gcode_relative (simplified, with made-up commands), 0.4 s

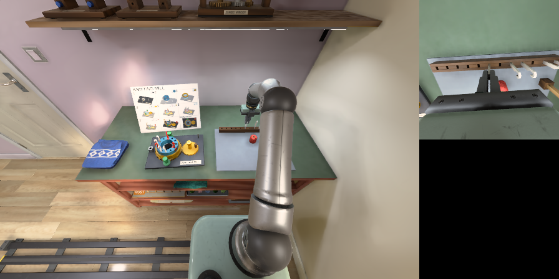R 685 -93 101, 0 0 -100, 4 -100 0, 4. Base. Head 0 50. Camera 9 150 724, 64 0 -77, 0 -100 0

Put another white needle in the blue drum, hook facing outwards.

G91 G1 X0.0 Y0.9 Z24.3 A0.0 B0.0 C0.0 S0.0
